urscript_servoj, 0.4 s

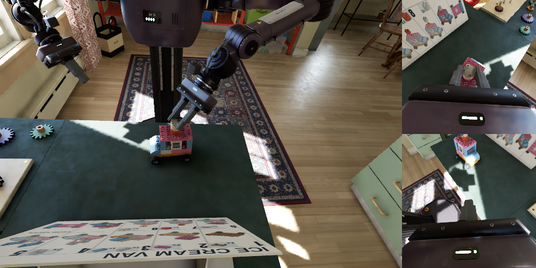R joints 108 118 -104 144 -59 20 -117, 331 -239 157, 35 61 -71, 87 -50 0, 0. L joints 107 57 -118 123 -28 -7 -82, 497 59 136, 43 -58 -69, -80 -59 0, 30. Torso joints 622. Base. Camera 942 61 553, -69 12 -72, 6 99 10
servoj([1.8825, 2.0637, -1.8194, 2.5083, -1.0221, 0.3510, -2.0494]) # right
rq_move(255) # right
servoj([1.8747, 0.9865, -2.0608, 2.1491, -0.4883, -0.1263, -1.4285]) # left
rq_move(184) # left
set_torso([0.622])
set_base([0.000, 0.000, 0.0000])

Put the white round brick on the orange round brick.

servoj([1.8745, 0.9848, -2.0605, 2.1488, -0.4893, -0.1269, -1.4271]) # left
rq_move(150) # left
set_base([0.000, 0.000, -0.0001])
